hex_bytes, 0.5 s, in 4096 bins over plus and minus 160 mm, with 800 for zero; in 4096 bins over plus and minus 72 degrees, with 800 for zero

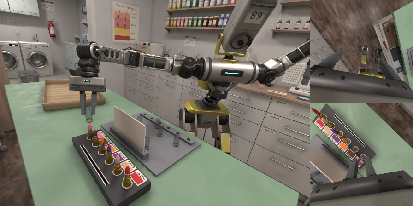R -213 255 503, 5 96 -29, -99 0 -16, 21. L 644 93 588, 0 100 0, -100 0 -6, 110. Base. Camera 398, 3 37 93, 100 -9 0

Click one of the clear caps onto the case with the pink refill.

7867FC9FC800800800FF9800800800800800800000800800800
